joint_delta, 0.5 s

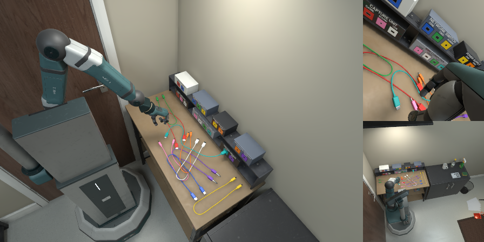R joints 109 12 135 0 -3, -66 -415 138, -2 6 -100, -28 -96 -5, 19, tips 15 23 125, 15 71 125, 6 43 74. Torso joints 619. Base. Camera -712 -136 977, 55 -35 -76, -51 -86 3

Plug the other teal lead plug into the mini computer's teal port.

R525566516369738499t500500500i500500500m500500500 B500500500
